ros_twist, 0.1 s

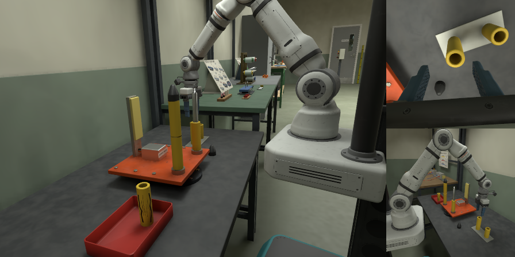R 582 -28 165, 0 1 -100, -4 -100 -1, 62. Camera -49 866 409, 55 -78 -28, -82 -56 -4

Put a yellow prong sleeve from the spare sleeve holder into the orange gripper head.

twist: {linear: {x: -0.005, y: -0.011, z: -0.019}, angular: {x: 0.00, y: 0.00, z: 0.00}}
gripper: {position: 0.062}
